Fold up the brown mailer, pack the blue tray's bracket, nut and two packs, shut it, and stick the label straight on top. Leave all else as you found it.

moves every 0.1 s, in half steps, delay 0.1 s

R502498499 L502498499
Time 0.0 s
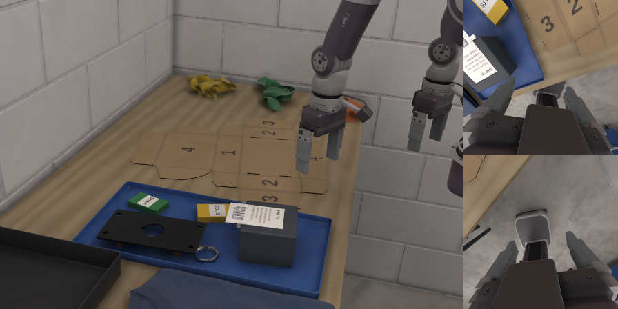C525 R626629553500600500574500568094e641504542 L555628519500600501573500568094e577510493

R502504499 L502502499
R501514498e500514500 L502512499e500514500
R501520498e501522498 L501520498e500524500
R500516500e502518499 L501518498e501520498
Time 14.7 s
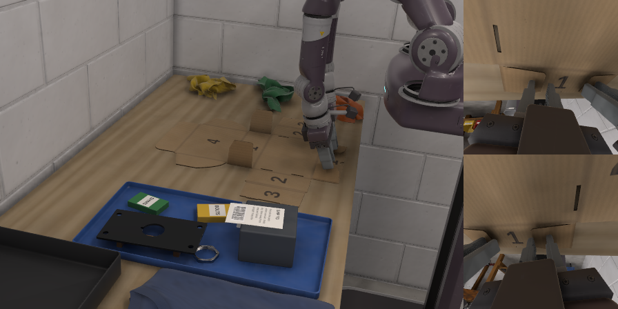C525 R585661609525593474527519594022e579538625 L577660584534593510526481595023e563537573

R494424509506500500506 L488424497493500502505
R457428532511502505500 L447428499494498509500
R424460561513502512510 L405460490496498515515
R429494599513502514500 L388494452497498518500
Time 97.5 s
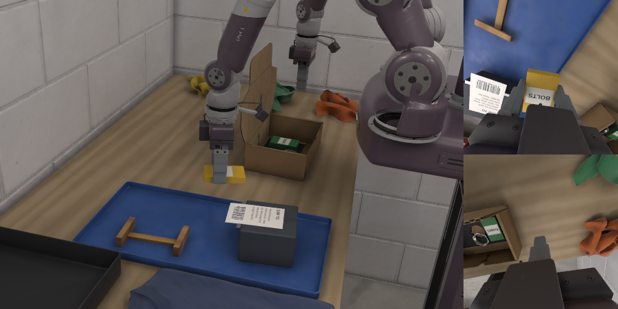C525 R562631651500600500532500595000e583513621 L505638522500600499496501600054e532519507

L608498578501524496500
L595498589501522498500
L580498599502522501500
L558498610502518501500
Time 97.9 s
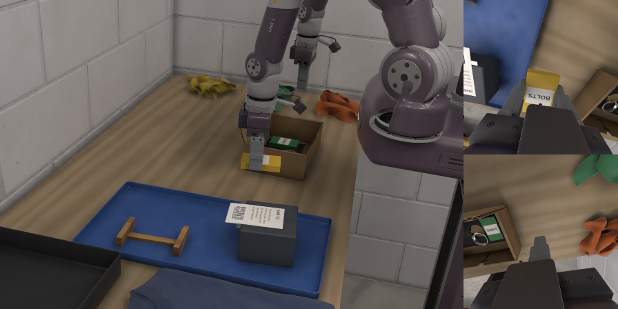C525 R563631651500600500532500595000e583513621 L525638539499600499513501599054e544517519

L541498620502516499500
L529496627502514499500
L522496630502512499500
L520496629502512499500
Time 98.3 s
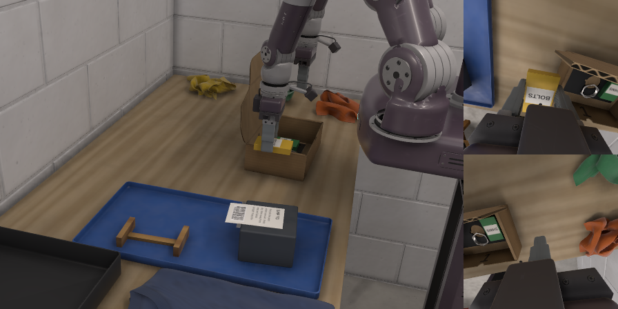C525 R563631651500600500532500595000e583513621 L533638564499600499524501597054e552520533

L517502624504512499500
L515532595504508501500
L510568558502504501500
L504592526502502501500
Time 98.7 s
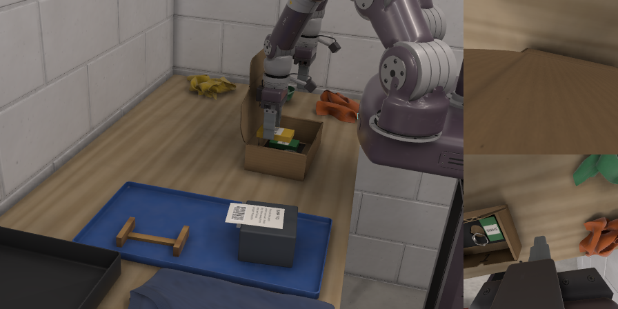C525 R563631651500600500532500595000e583513621 L537642587500600499530501595054e556530545

L500596506
L501572498
L501542496
L501518496
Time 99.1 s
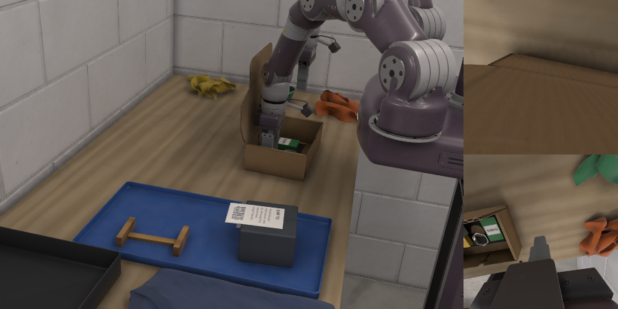C525 R563631651500600500532500595000e583513621 L537659589500600500531500595054e555546551

L501508498502500501511
hold
hold
hold
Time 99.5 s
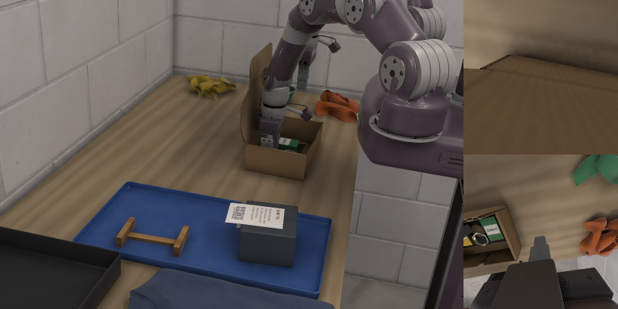C525 R563631651500600500532500595000e583513621 L537661589500600500531500595065e554548551

L501490498
L501450498
R502496499500498500510 L502406494500502500500
R503492497500490500507 L501384480502508501500
R503488497502476501515 L501392457502518499491
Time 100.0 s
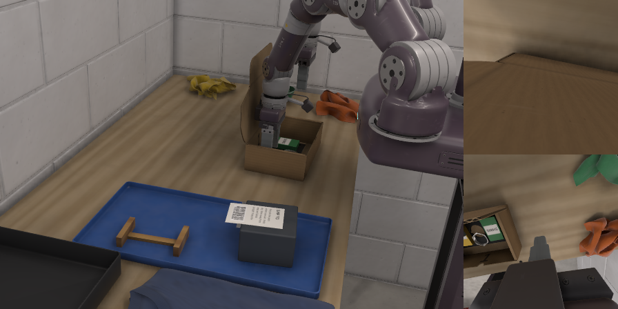C525 R563631651500600500532500595002e583513621 L537652589499600501532500595065e555540549

R502476499502450501500 L497420415507538498500
R500468500499428502512 L496450379509556498493
R496464501498418501500 L490462371511568499500
R491466502498416501507 L480462385508574500500
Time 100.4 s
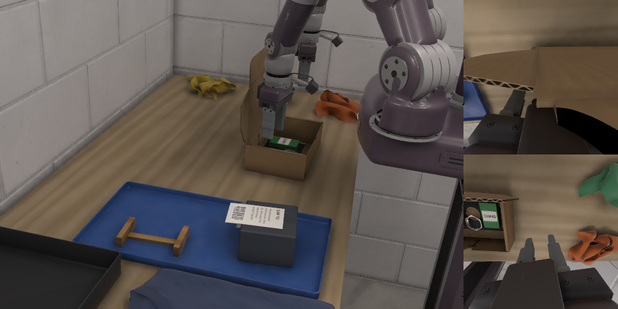C525 R563627651500600500499500600029e585511619 L536635574501600506554495584051e555520536

R482468508497418503500 L464456423506580502500
R471470509495422505505 L453450457505584503493
R465474509490428506500 L444448484503584505500
R461478506490432506503 L439448497502584507500
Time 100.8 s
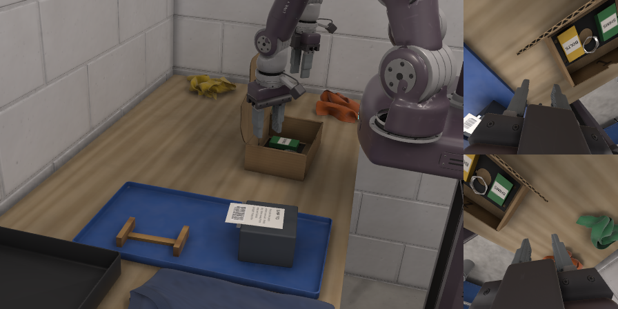C525 R559620653498600496444502583041e585509619 L529626557504599511590492542044e552511522

R458482493492434506500 L443452514502582507500
R455488476495438505500 L456464534503574505500
R450498452497452503500 L477486558501554504500
R452508438498466501500 L494504571499536502500
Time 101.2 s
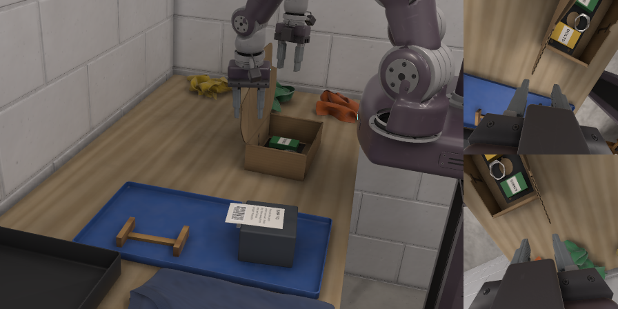C525 R550617652498599489412503548044e581510619 L518617560506599510599495485044e549510520

R472508456500482500500 L503508550500518500500
R490502481 L505504520
hold
hold
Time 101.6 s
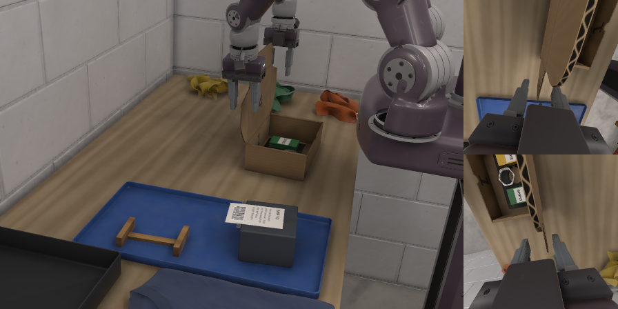C525 R543618644500599489406504533044e577511615 L517617571507599509595496468044e548515526

hold
hold
hold
R499498498
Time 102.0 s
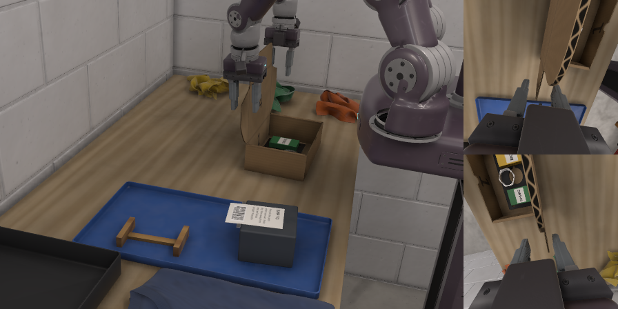C525 R543618643500599489406503533044e577511615 L517617570507599509595496469044e548515526

hold
R501498498
hold
hold
R490498497499500498466 L496498499500500500466
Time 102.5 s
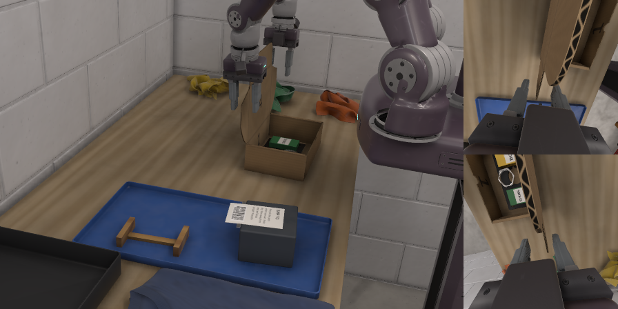C525 R543618644500599489406503533044e577511615 L517617570507599509595496469044e548515526

R482498497499504498500 L494498498499494498500
R496498493499532498500 L507498498501466498500
R516496486500562500500 L524498496500436500500
R528494478501582502500 L536496495499418502500
